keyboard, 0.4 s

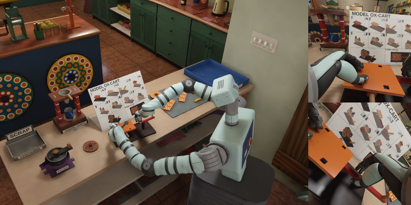R -56 1200 1375, -1 100 1, -50 -2 87, 22, tips 13 22 104, 18 57 106, 4 57 106. L -172 1182 1295, 41 66 63, 83 1 -55, 20, tips 13 -23 105, 18 -55 105, 4 -56 105. Base. Camera 2088, 2 60 80, 100 -4 0

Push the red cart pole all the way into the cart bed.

R> d15 r13 w6 x16 thumb 0 6 0 index 0 -9 -1 middle 0 -8 -1 L> z4 middle -1 0 0
